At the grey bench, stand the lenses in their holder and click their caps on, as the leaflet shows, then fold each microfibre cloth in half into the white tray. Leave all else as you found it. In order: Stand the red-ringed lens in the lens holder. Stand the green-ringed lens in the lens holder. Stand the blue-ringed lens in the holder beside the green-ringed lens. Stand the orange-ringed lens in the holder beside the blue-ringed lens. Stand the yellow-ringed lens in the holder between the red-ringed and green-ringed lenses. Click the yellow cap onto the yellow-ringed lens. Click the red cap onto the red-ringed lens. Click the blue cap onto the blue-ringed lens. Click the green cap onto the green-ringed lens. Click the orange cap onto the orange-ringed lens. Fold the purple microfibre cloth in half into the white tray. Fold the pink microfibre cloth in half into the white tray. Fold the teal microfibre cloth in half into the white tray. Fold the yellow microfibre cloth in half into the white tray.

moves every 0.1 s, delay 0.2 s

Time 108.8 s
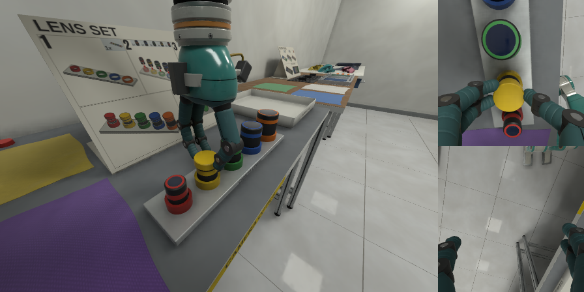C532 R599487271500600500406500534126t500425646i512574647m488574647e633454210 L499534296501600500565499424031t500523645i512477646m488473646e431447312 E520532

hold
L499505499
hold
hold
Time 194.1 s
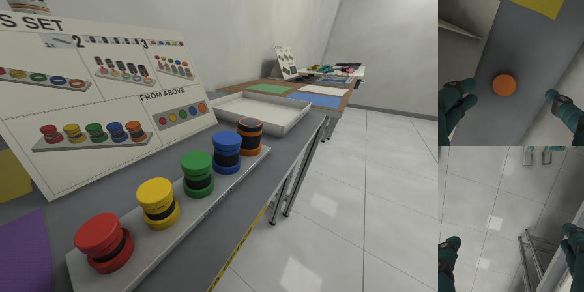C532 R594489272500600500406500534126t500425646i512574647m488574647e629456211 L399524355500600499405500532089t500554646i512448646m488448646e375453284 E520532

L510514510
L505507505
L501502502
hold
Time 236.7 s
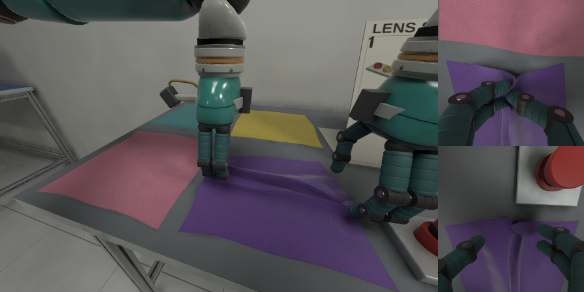C532 R551543291501600503479503402068t500457645i512542647m488542647e614486249 L502546302499600497524503597000t500502641i512491646m488491645e429482318 E520532

R499500501501499500500
hold
R499499501
R499499502t500501500
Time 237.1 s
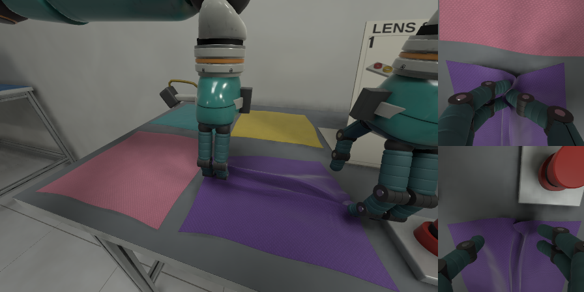C532 R551543292501600505480505402068t500457645i512542647m488542647e614485249 L502546302499600497524503597000t500502641i512491646m488491645e429482318 E520532

R499500503
hold
R500500502
R499500502
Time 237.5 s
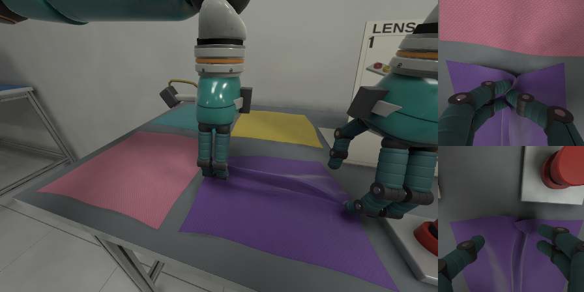C532 R551543293501600505481505402067t500457645i512542647m488542647e614485249 L502546302499600497524503597000t500502641i512491646m488491645e429482318 E520532

R499500502
R500501502
hold
hold
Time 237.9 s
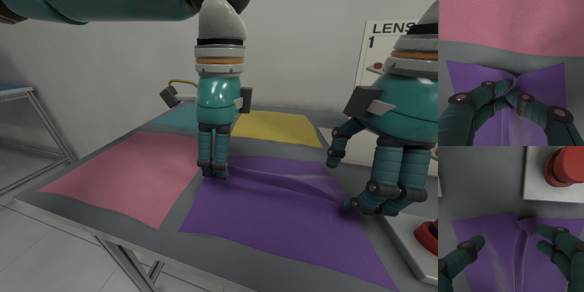C532 R551543293501600505481505402067t500457645i512542647m488542647e613485250 L502546302499600497524503597000t500502641i512491646m488491645e429482318 E520532

hold
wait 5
R500504500
R500508500
R500510500
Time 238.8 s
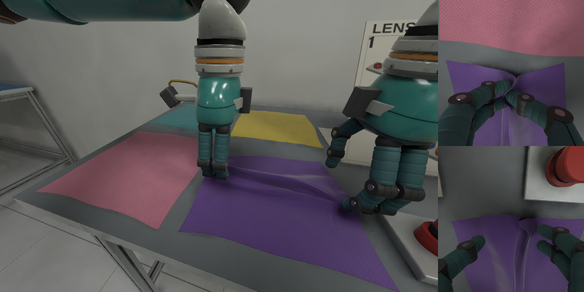C532 R551544294501600505481505402067t500457645i512542647m488542647e613486250 L502546302499600497524503597000t500502641i512491646m488491645e429482318 E520532

R500510500
R500509499
R500507500
R500505500
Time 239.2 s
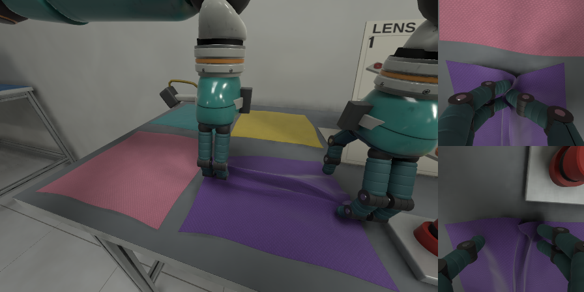C532 R551547294501600505481505402067t500457645i512542647m488542647e613488250 L502546302499600497524503597000t500502641i512491646m488491645e429482318 E520532

R499504500
R499504500
R500504500
hold
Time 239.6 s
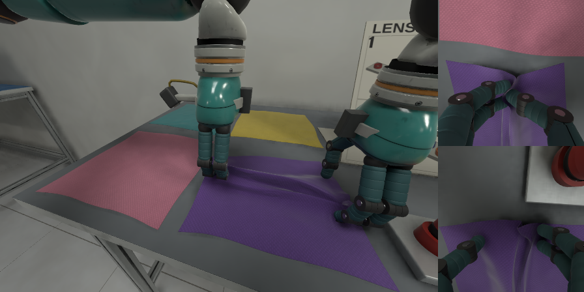C532 R551549294501600505481505402067t500457645i512542647m488542647e613489249 L502546302499600497524503597000t500502641i512491646m488491645e429482318 E520532

hold
R499503498
R499503496
R498503494i500501500m500501500
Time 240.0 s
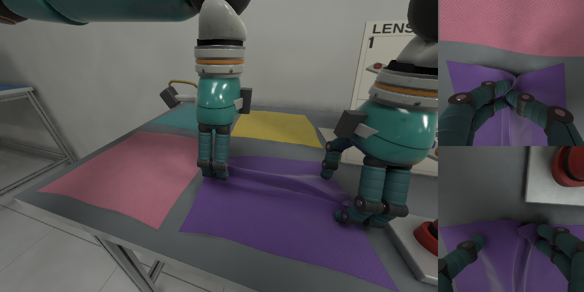C532 R551550293501600505481505402066t500457645i512541647m488541647e613489249 L502546302499600497524503597000t500502641i512491646m488491645e429483318 E520532

R498503494m500503500
R498503493i500504500
R498503493i500506500m500505500
R499503492m500506500
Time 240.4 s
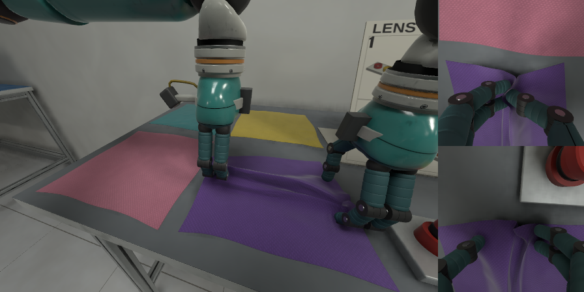C532 R550550292501600505481505402063t500457645i512537646m488538646e613489249 L502546302499600497524503597000t500502641i512491646m488491645e429482318 E520532

R499503492i500508501m500507501
R499503493i500508501m500508501
R499503493i500509501m500508501
R499503492i500509501m500508501
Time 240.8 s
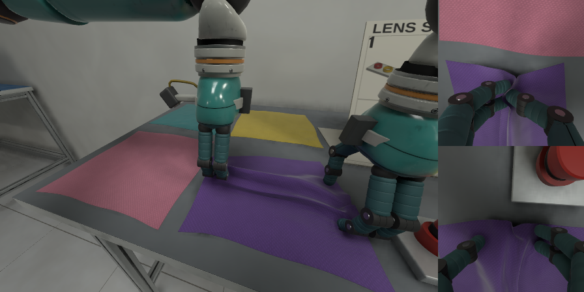C532 R550550290501600506481506402064t500457645i512538646m488539646e613490248 L502546302499600497524503597000t500502641i512491646m488491645e429482318 E520532

R499503492i500509501m500508501
R499502493m500508500
R500501493i500508501m500508500
R500499495
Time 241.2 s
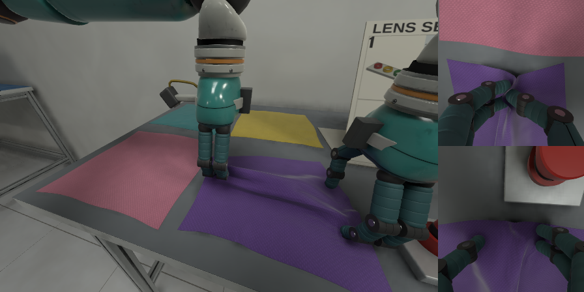C532 R549550288501600506481506402066t500457645i512541646m488541647e614490247 L502546302499600497524503597000t500502641i512491646m488491645e429482318 E520532

R500497498i500507500m500501500
R500496501500500500500m500496500
R501496504499500500500i500497499m500495500
R502497506498500500500i500494500m500495500
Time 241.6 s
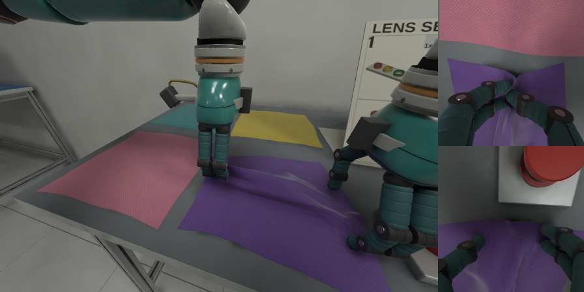C532 R549549286501600505481505402072t500457645i512547647m488547647e614489247 L502546302499600497524503597000t500502641i512491646m488491645e429482318 E520532

R502498508498500500500i500494500
R502499510498500500500
R502500510497500501500
R502500510497500501500
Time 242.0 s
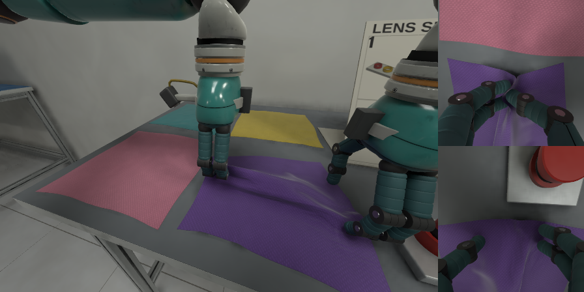C532 R550547289501600503481503402067t500458645i512543647m488542647e613488248 L502546302499600497524503597000t500502641i512491646m488491645e429482318 E520532

R502500509498500500500
R501500505499500500500
hold
hold
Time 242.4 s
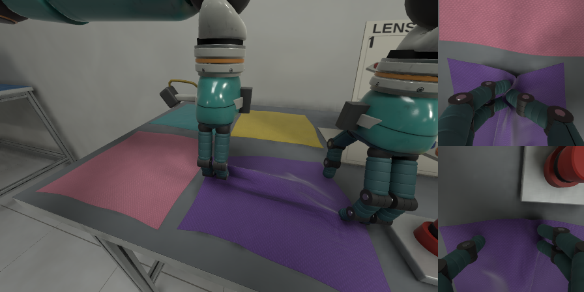C532 R551547293500600499481499402067t500458645i512542647m488542647e612488250 L502546302499600497524503597000t500502641i512491646m488491645e429482318 E520532

hold
Rt500504500i500496500m500496500
Ri500497500m500497500
Rt500513499i500491499m500490499
R499501500499499500500t500503500i500497500m500497500
Rt500499500i500499500m500499500
